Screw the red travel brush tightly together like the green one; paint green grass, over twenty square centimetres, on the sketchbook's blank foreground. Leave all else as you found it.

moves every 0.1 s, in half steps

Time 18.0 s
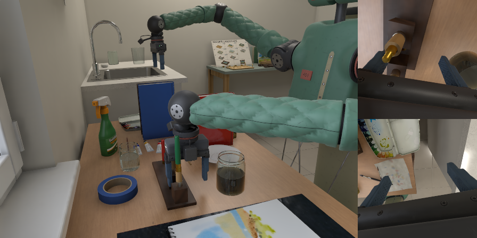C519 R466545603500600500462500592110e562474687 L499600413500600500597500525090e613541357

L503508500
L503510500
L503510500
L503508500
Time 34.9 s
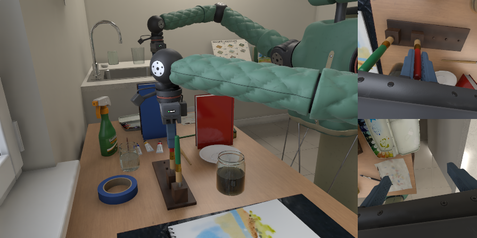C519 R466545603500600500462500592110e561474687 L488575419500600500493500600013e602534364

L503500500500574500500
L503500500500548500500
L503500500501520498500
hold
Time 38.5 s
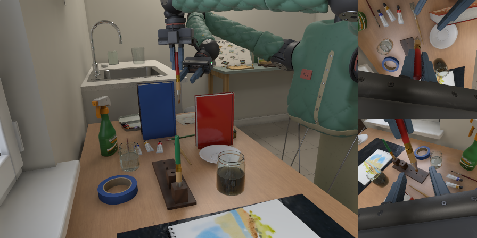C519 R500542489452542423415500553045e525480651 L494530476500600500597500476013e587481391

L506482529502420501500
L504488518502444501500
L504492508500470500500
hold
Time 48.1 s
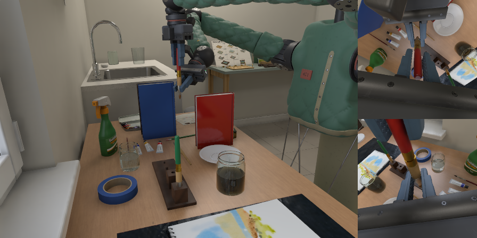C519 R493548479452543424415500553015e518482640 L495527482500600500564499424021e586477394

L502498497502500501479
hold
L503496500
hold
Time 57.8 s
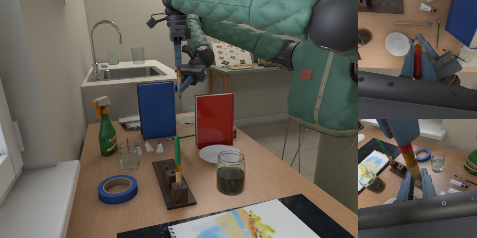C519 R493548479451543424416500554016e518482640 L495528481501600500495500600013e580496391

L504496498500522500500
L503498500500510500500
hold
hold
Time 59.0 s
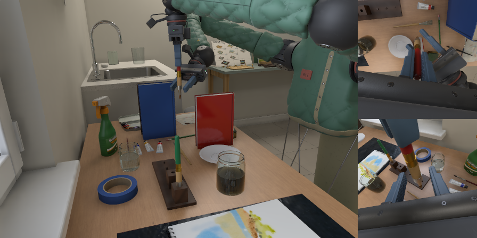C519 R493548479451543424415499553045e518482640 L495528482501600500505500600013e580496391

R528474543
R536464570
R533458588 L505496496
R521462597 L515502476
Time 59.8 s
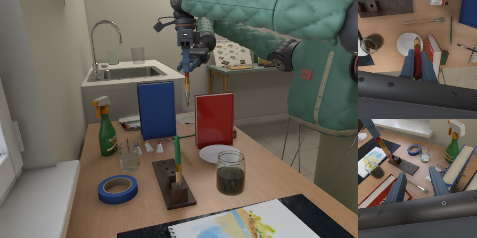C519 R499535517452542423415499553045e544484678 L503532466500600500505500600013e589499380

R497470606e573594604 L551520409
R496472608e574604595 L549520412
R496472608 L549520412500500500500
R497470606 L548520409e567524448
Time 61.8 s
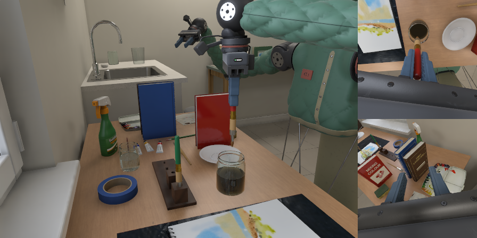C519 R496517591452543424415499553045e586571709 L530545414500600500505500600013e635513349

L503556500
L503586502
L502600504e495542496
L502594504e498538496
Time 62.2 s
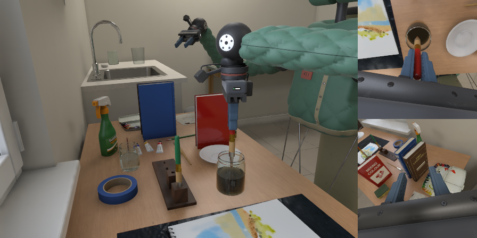C519 R496517591451543424415499553045e586571709 L530561415500600500505500600013e636520348

L500576503e493530500
L496544499
R504496501 L491514496
L507500500
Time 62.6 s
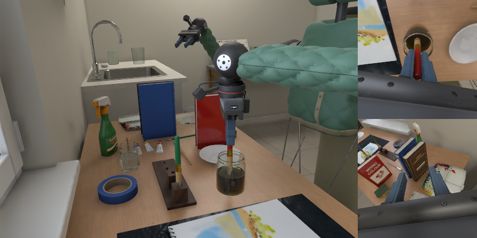C519 R496517591451543424415499553045e586571709 L528572415500600500505500600013e635524348

L526496509
L518490506
L498486496
L492490494
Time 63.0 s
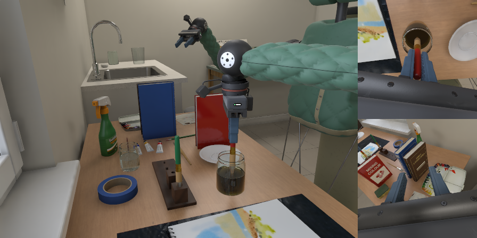C519 R497517591451543424415499553045e586572709 L530571416500600500505500600013e636524347

hold
hold
L503496500
L503492500
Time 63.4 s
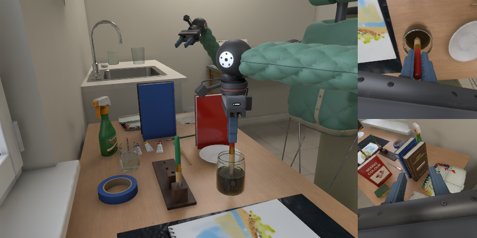C519 R497517591451543424415499553045e586571709 L530571416500600500505500600013e636524347

L501470498
L501442498
L503410500
L503396502e489454509
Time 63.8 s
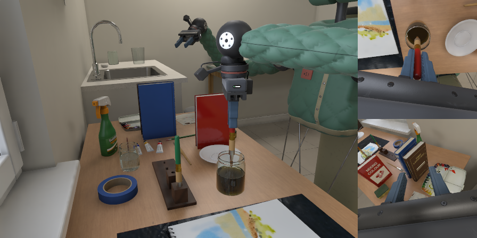C519 R496517591451543424415499553045e586572709 L530557415500600500505500600013e636520348

L504396515500496500500
L504408532500492500500
L504422560500488500500
L505432582500484500500
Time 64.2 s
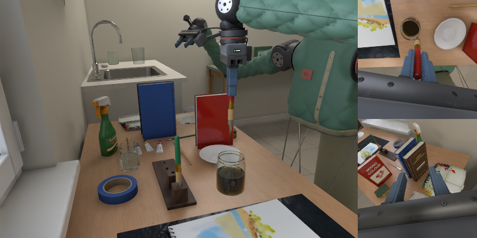C519 R497517591451543424415499553045e586572709 L530541423500600500500500600013e631510351

L506440593500480500500e442460532
L506440593502480501500e444454536
L505438595502480501500e442452539
L504442594500480500500e440456543
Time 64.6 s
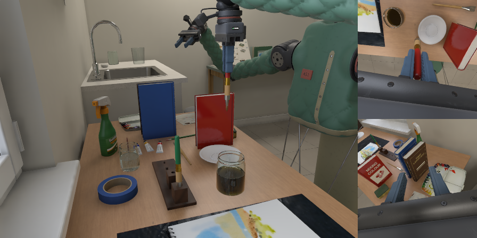C519 R497517591451543424415499553045e586571709 L531527445500600500484500599013e620501358

L500446599500478500500e435454549
L496454598502480501500e434458554
L489458603502480501500e429458560
L484468604500478500500e426462565
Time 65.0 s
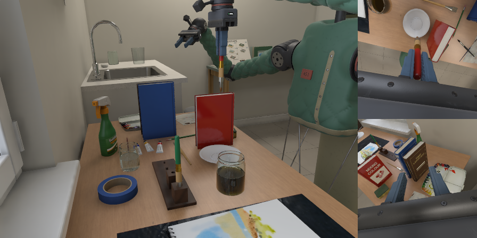C519 R497517591451543424415499553045e586571709 L529518467500600500469500595013e607490369

L478476605500478500500e424466571
L474484604502480501500e426470575
L469490604502480501500e427474578
L468494603502480501500e429476582
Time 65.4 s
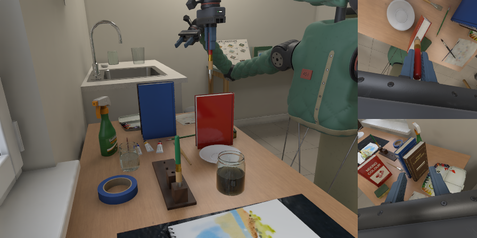C519 R496517591451543424415499553045e586571709 L522515489500600500455500589013e593483384

L468496603502480501500e431478586
L467498604502480501500e432482591
L465498603500480500500e435484594
L467498604500480500500e437484598
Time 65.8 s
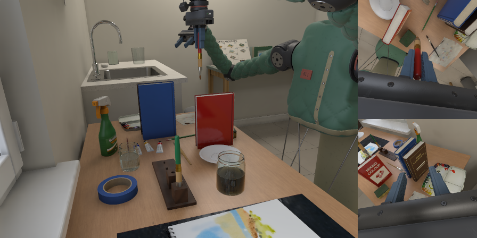C519 R496517591451543424415499553045e585571709 L514516511501600500442501581013e580477402

L467496604502480501500e441486598
L465498603500480503500e445490601
L462508601500478503500e448496603
L459520598502478501500e449504604
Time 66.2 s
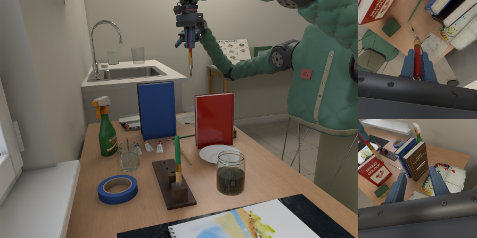C519 R497517591451543424415499553045e585571709 L506517533500600500430500571013e570474422

L455536586502478501500
L451552575502476501500
L449572560502476501500
L450584545500478500500
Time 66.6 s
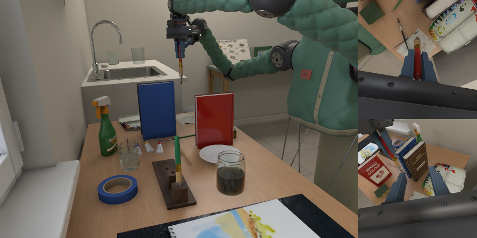C519 R496517591451543424415499553045e585570709 L495530549500600500419500558013e561478438

L451588531499480502500
L451594526500478503500
L452594522500478503500e468554548
L454594519502480501500e469554549
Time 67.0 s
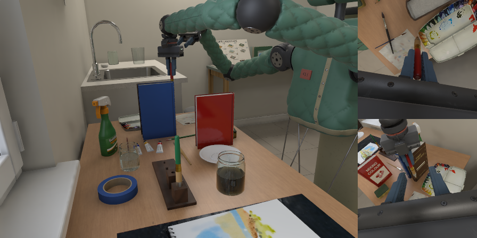C519 R496517591451543424415499553045e585570709 L484550555500600500411500545013e554487447

L464592516502486501500
L476590510500490500500
L489576505
L500556500
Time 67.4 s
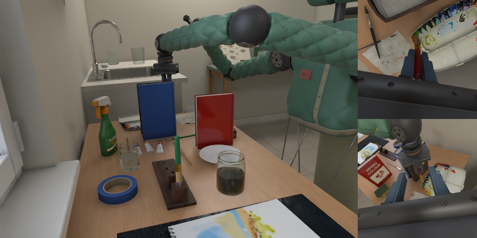C519 R496517591451543424415499553045e585570709 L479568557500600500408500539013e550497453

L504528498
L504508498
hold
hold
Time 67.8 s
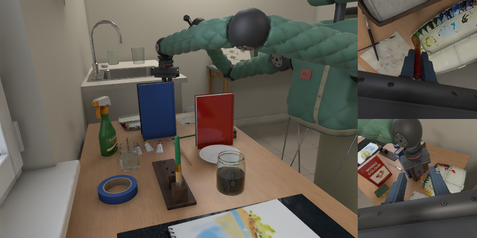C519 R497517591451543424415499553045e585570709 L479571557500600500408500539013e550499452

L501508498
L501520498
L503524500
L503518500
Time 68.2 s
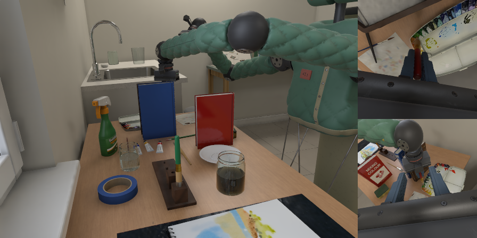C519 R496517591451543424415499553045e585570709 L479575557500600500408500539013e549501452

L503508500
hold
hold
hold
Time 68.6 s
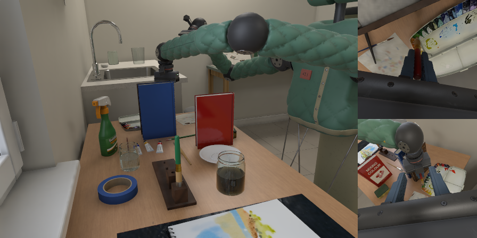C519 R497517591451543424415499553045e585570709 L479576557500600500408500539013e549502452

L506498499
hold
L501498498
L497498498
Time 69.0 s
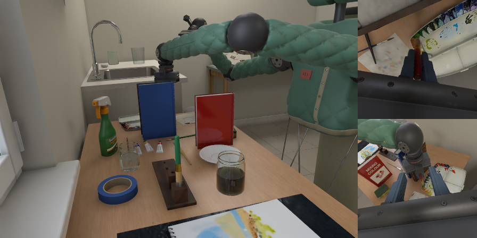C519 R497517591451543424415499553045e585570709 L479576557500600500408500539013e549502452

L502498497
L508498496
L510498500
L508498503
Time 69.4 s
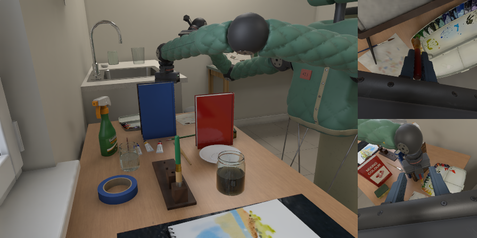C519 R497517591451543424415499553045e585570709 L480577557500600500408500539013e549502452

L503498507
L496498505
L494498498
L497498493
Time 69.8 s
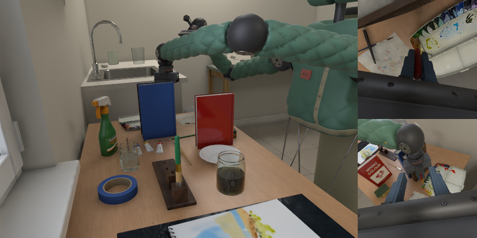C519 R497517591451543424415499553045e585570709 L479577558501600500408501539013e549503453

L504498491500500503500
L509498494
L510498500
L506496505
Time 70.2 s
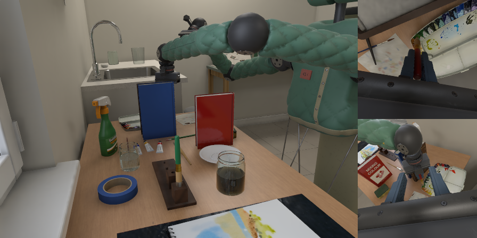C519 R497517591451543424415499553045e585570709 L480577557499600500408499539013e549502452

L501498506
L496498505
L496498499
L497498493
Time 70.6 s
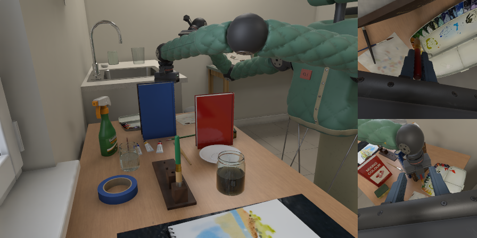C519 R497517591451543424415499553045e585570709 L479577558500600500408500539013e549503453

L503498490
L507498493
L510498500
L508496506
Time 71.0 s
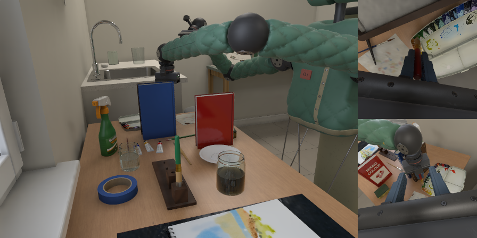C519 R497517591451543424415499553045e585570709 L480577557499600500408500539013e549502452

L503496507
L496498505
L494498498
L497498493
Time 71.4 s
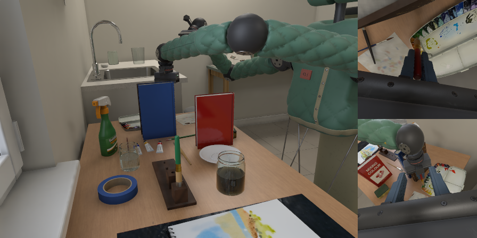C519 R497517591451543424415499553045e585570709 L479577558500600500408500539013e549503453

L503498492
L509498494
L510498500
L506498505
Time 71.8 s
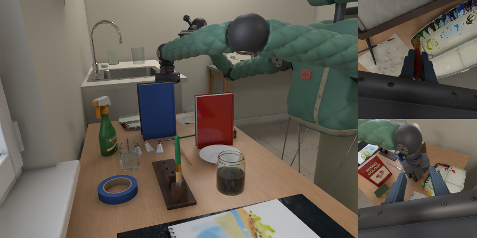C519 R497517591451543424415499553045e585570709 L480577557499600500408500539013e549502452

L501496506
L496498505
hold
hold
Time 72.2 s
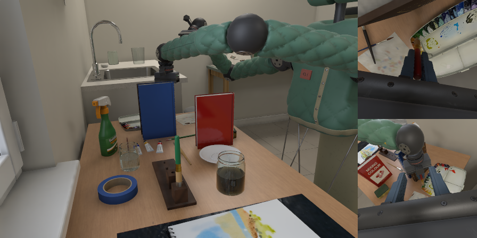C519 R497517591451543424415499553045e585570709 L479577558500600500408500539013e549503453

L502498501
hold
hold
L503470500
